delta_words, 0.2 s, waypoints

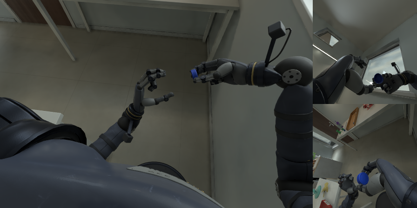R 122 371 294, -93 33 -13, 4 47 88, 33, tips 15 22 124, 24 71 125, 6 70 125, -10 43 56, -22 42 51. L 30 402 282, 93 -30 22, 37 81 -46, 62, tips 16 -8 124, 24 -85 126, 7 -86 125, -10 -40 66, -22 -39 60. Base. Head 22 62. Camera 1452, 0 88 47, 100 0 0

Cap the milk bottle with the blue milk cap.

R up 21 close 15t503529491i498484496m500486495r500499500l500500500 L up 21 near 1 open 1t500500500i500500500m500500500r500500500l500500499 B500500500
